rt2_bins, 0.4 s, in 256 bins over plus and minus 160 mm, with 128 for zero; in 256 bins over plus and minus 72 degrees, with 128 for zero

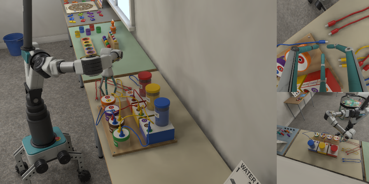R 432 -297 63, -13 -13 -98, 95 25 -16, 34, tips 0 -23 200, 20 12 199, -20 12 199. Base. Camera -269 -1954 1224, 42 73 -54, 86 -51 -3

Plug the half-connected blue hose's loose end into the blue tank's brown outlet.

0 120 130 119 135 122 132 206 128 128 128 128 128 128 128 128 128 128 128 128
